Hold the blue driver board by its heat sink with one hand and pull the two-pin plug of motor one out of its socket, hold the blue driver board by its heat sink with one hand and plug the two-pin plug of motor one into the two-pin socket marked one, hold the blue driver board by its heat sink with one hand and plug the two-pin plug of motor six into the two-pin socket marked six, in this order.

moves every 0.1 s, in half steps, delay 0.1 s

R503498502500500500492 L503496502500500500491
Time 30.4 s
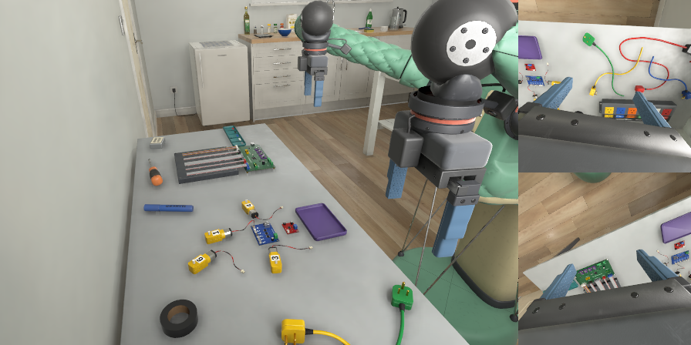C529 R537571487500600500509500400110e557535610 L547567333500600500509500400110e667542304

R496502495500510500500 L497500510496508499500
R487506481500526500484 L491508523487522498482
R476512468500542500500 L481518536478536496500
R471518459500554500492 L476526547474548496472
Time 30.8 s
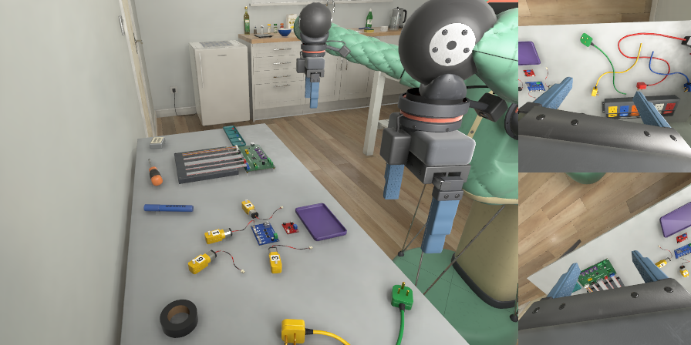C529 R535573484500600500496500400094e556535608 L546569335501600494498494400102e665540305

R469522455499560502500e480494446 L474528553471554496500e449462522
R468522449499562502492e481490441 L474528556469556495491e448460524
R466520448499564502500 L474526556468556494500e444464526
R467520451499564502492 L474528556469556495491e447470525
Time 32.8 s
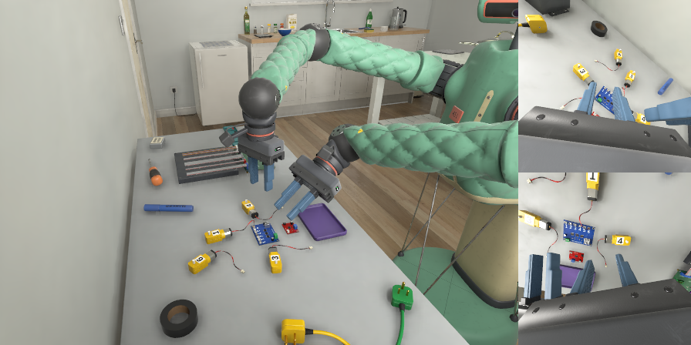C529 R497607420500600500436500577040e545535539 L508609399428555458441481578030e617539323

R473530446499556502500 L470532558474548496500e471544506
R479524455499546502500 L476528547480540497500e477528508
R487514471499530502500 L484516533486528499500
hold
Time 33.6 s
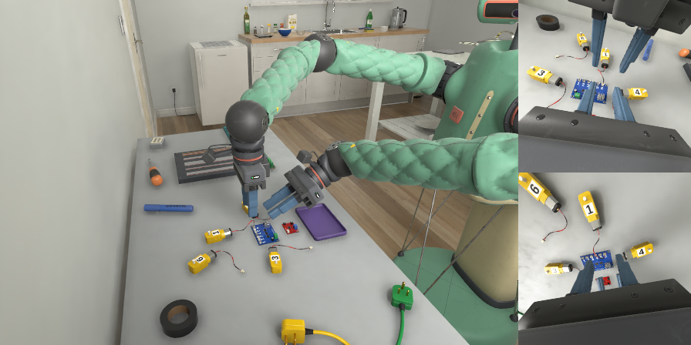C529 R491614408500600500472500596040e547541522 L501617411418551476472500596030e611543326

hold
L502494504
hold
hold
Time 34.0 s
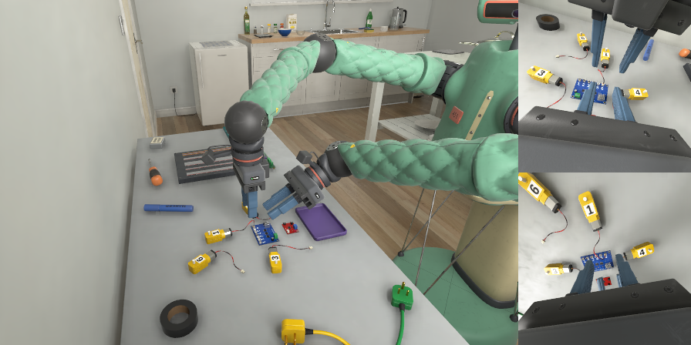C529 R491614408500600500472500596040e547541521 L501617411418551476472500596030e611543326

L502496501
hold
R504498501 L500500500500500500492
R508504503 L496510499
R512510504 L491520499
R514516505 L491526499
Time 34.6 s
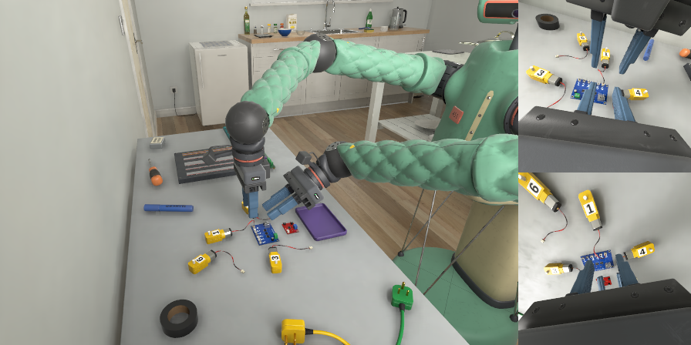C529 R492614408500600500472500596040e547541522 L501618410418551476472500596024e610544326

R514520505 L491526499
R512520504 L496522499
R509520504500500500475 L500516500
R505520504
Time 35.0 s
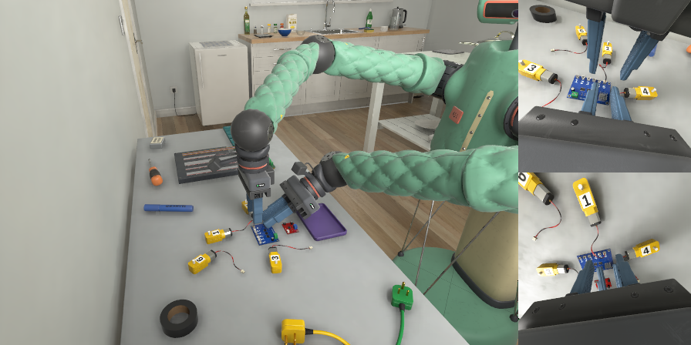C529 R494619408500600500472500596040e546543523 L499625410418552476472500596022e608547326

R503518502 L503498502500500500478
R503514502
R503508502
R500502503
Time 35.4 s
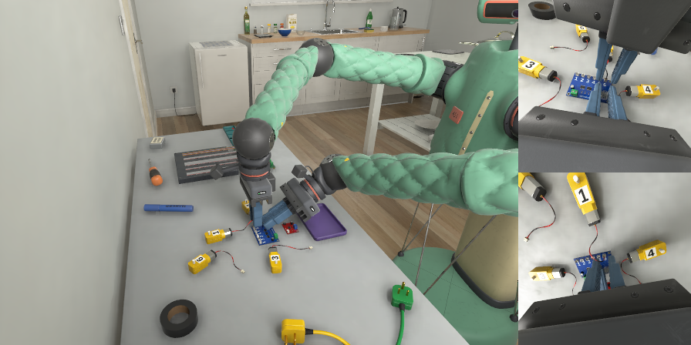C529 R495624408500600500472500596015e546545523 L499626410418552476472500596013e608547326

hold
L500498503
L500500503
hold
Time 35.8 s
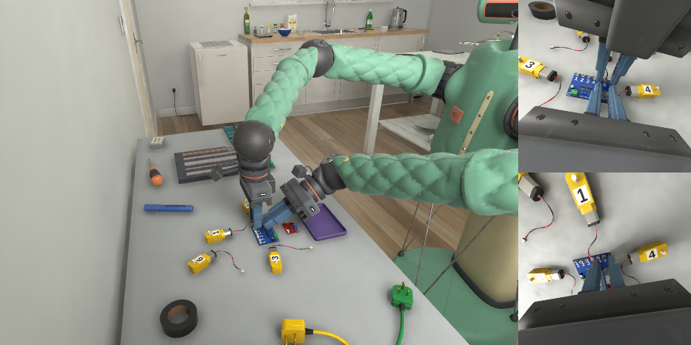C529 R494624408500600500472500596015e546545523 L499626410418552476472500596013e608547326

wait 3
R503496502
R505494504
hold
hold
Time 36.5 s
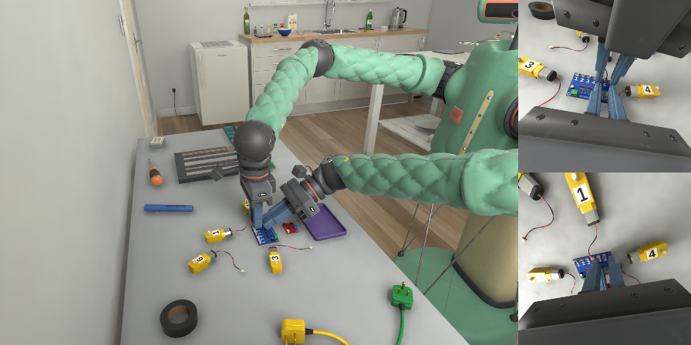C529 R495624408500600500472500596015e546545523 L499626410418551476472500596013e608548326

R500496503
hold
R500500503
R499508502
R499510502
R502508501
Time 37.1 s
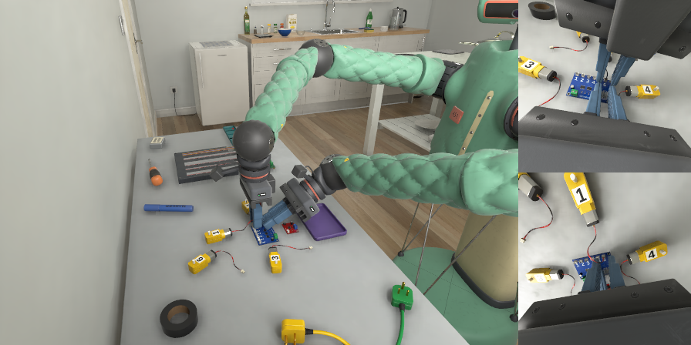C529 R494625409500600500472500596015e546546523 L499626410418551476472500596013e608548326

hold
hold
R502498501500500500485
hold
hold
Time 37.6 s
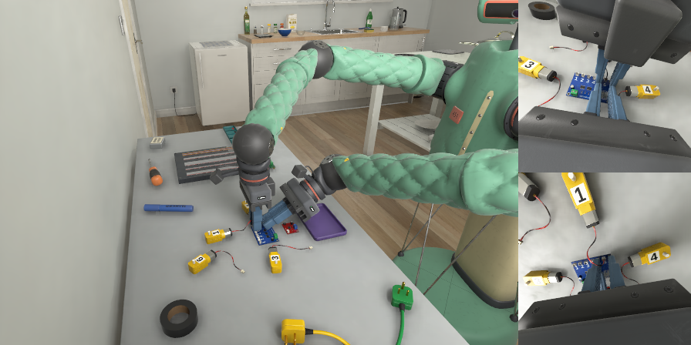C529 R494626409500600500472500596015e546547523 L499626410418551476472500596013e608548326

hold
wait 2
R502496504
R502494504
R503492502
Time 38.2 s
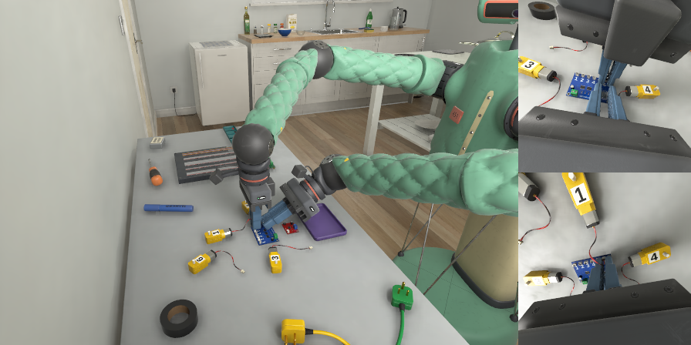C529 R494626409500600500472500596005e546547523 L499626410418551476472500596013e608548326

R502490501
R502488501
R503484502
R503484502
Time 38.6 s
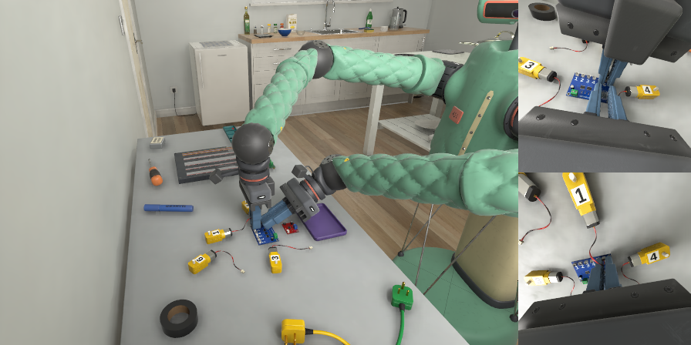C529 R494626408500600500472500596005e546547523 L499625410417551476472500596013e608548326

R503484502
hold
hold
hold
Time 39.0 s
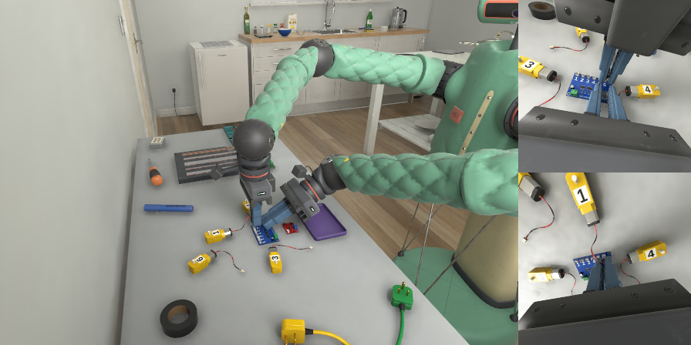C529 R494624409500600500472500596005e546545523 L499626410418551476472500596013e608548326

R500498503
R502498501500500500504
R505496489
R509496474
R512496464
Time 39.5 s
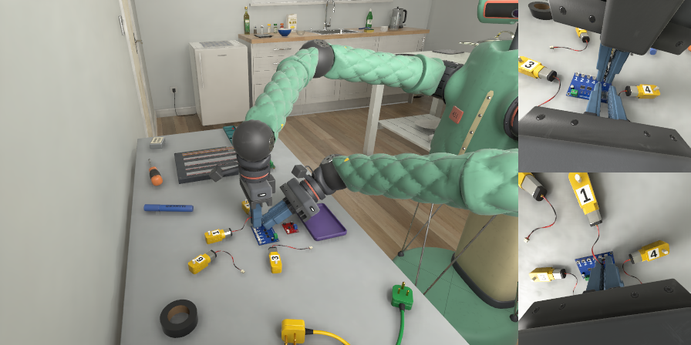C529 R495624407500600500472500596005e546546522 L499626410418551476472500596013e608548326

R514498461499500502500
R513498462
R510498470
R508498479
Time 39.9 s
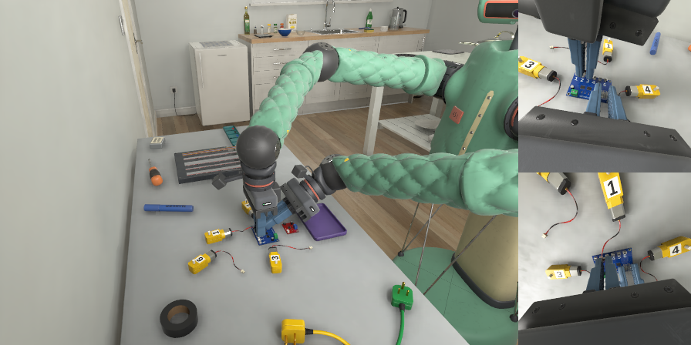C529 R497624398500600500472500596005e548547514 L499626410418551476472500596013e608548326

R508500486
R505498494
hold
hold
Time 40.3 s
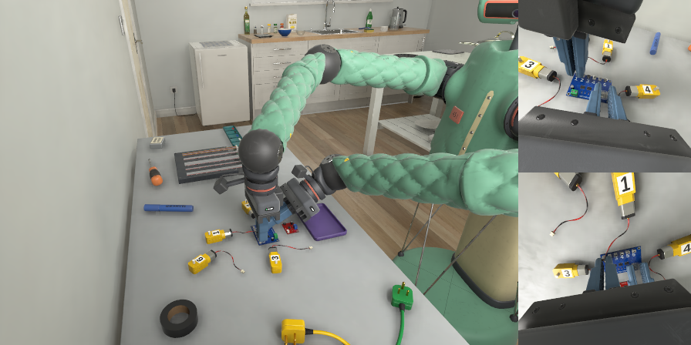C529 R498624395500600500472500596005e549548511 L499626410418551476472500596013e608548326

hold
R503498502500500500490
R503500502
R503502502
R503502502
R503502502
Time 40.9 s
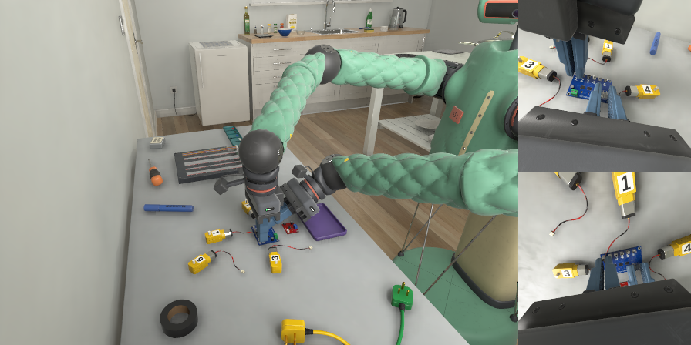C529 R498625395500600500472500596005e549548511 L499626410418551476472500596013e608548326

R503504502
R503506502
R503506502
R503508502
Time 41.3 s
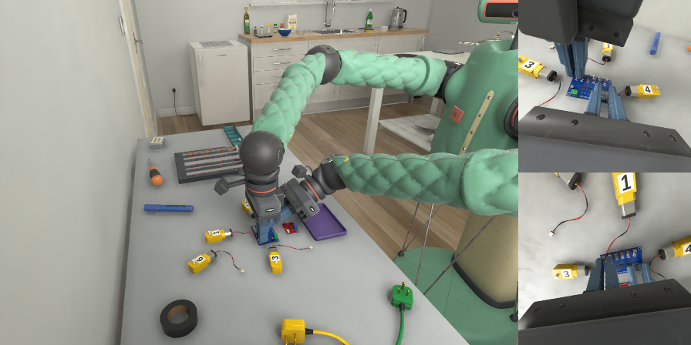C529 R498625395499600500472500596005e549549511 L499626410418551476472500596013e608548326

R503510502
R503510502
R503510502
R503508502
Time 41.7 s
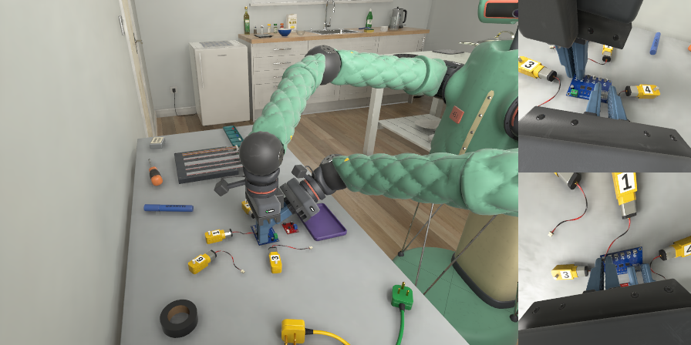C529 R498626395499600500472500596005e549549511 L499626410418551476472500596013e608548326

R503502502
hold
R503498502
R503496502
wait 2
L502498501
R503496502500500500510 L502496501500500500510
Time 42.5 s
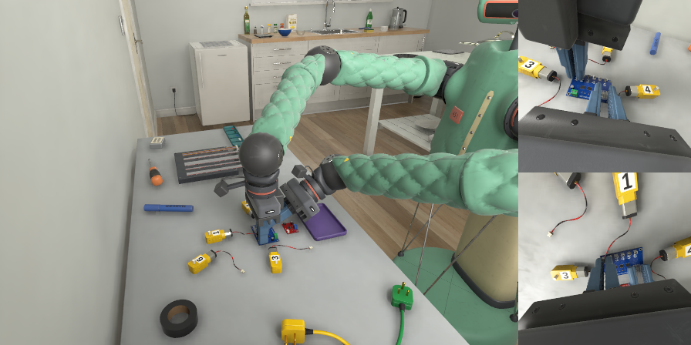C529 R498626395500600500472500596005e549549511 L499626410418551476472500596013e608548326

R503496502500500500508 L502496501500500500508
hold
hold
R500492503 L503492502
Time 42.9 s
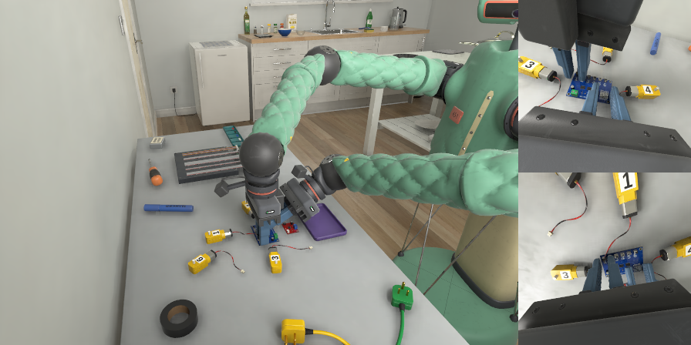C529 R498626395500600500472500596013e549549511 L499626410418551476472500596021e608548326

R499470502 L510472503
R496446502498504499511e510492480 L517450500499504502500e517482490
R490436510499514492500 L519442491501514506500e546488471
R481438519497526483500 L516448482502526511500e572528446
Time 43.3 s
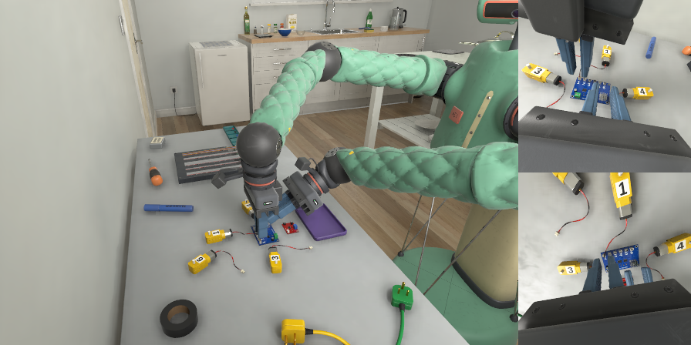C529 R497619395501600500474501597022e549546511 L501619409417551478474500597021e611545325

R472454524495536476500 L507466473503538517500e594562430
R467468528496544472500 L500480463503548520500e603570434
R464474536494550468500 L498482459504556525500e612564438
R464470538495554466500 L499478457504560528500
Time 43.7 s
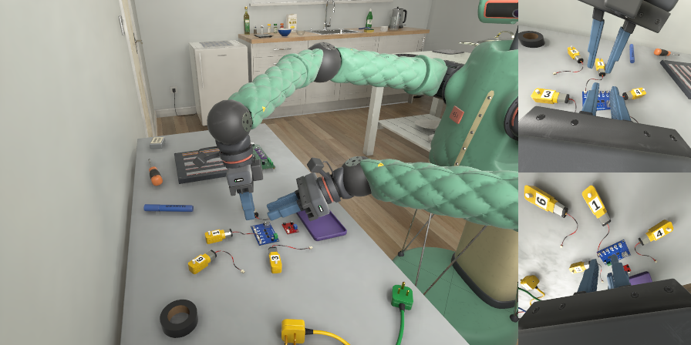C529 R491610400518598494503505600024e549547511 L502613403408540505504496600021e630553312

R466472540494552468500 L501478458504558525500
R473476530496544472500 L500482463503554520500
R476482529495538476500 L499486464501550516500
R483486520496528482500 L496494468496540505500
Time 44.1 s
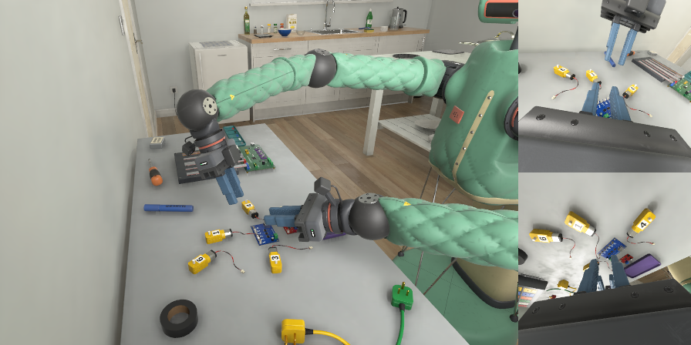C529 R483605407536591481540504592024e547552515 L501609394413524543544498590021e650563304

R489488515498518489500 L492496474492530497500
R496490509499512492500 L488492479492526494500e476468509
R493490512499514492500 L491498476491524491500e473482510
R496492509498512493500 L491502476488522486495e469474512
